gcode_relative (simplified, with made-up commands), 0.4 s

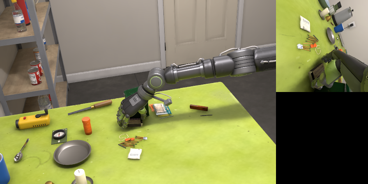R 487 -661 27, -22 -27 -94, 87 -48 -7, 75, tips 16 3 113, 25 92 112, 6 96 114, -12 97 111, -28 91 94. Camera 1298 19 764, -68 -54 -50, -58 81 -9

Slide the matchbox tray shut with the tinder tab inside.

G91 G1 X-3.5 Y3.3 Z4.5 A-0.2 B-0.9 C-0.6 S73.8
